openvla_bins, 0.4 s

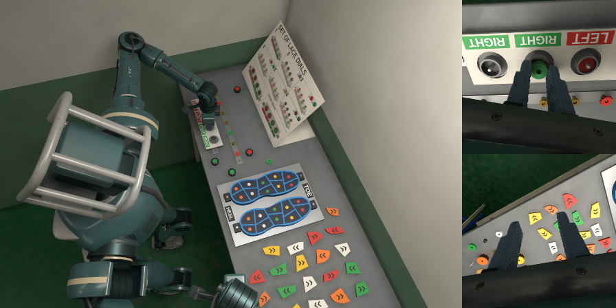R 7 362 765, -3 45 89, -4 -89 45, 44. L -90 -125 1308, -3 44 90, -4 -90 44, 20. Base. Camera 1156, 3 -46 -89

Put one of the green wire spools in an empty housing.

128 128 128 128 128 128 102 128 130 132 128 128 128 38 128 128 128
